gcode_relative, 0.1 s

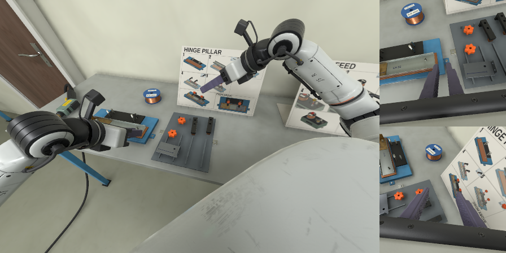R 486 -346 1064, 68 18 -71, 26 -97 0, 68. L 496 -24 966, 45 -48 -75, -73 -68 -1, 18. Base. Head -31 48. Camera 137 -41 1327, 57 -35 -74, -52 -85 0

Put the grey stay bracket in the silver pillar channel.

T2 G91 G1 X-18.3 Y-13.7 Z-0.4
